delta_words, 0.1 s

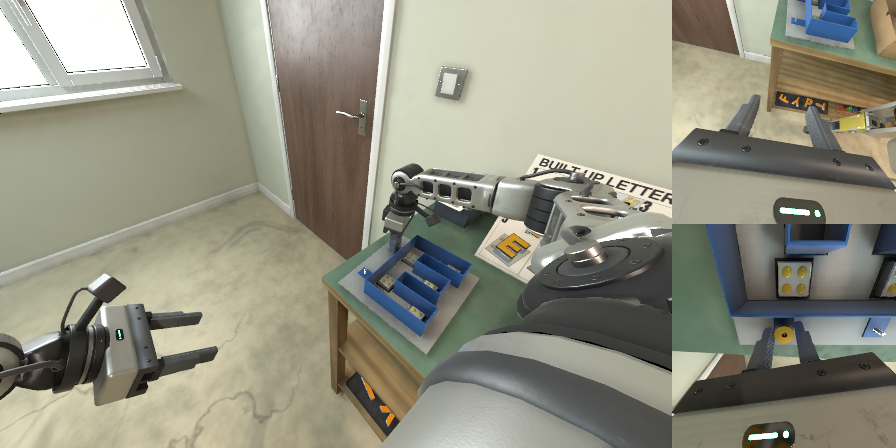R 169 495 519, 0 100 0, -53 0 -85, 29. L -216 387 195, 59 64 49, 64 0 -77, 64. Base. Head -39 39. Camera 526, 0 63 78, 100 0 0

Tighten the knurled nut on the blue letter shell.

R up 2 tipaway 0 open 6 L right 0 B500500500
